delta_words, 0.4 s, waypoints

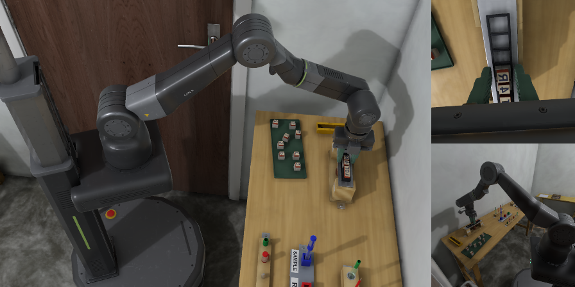R 395 1175 868, 0 100 0, 99 0 -12, 31. Base. Camera 1274, 0 78 62, 100 1 0

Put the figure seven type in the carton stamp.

R left 36 up 29 away 30 tipaway 1 cw 4 tipright 4 B500500500
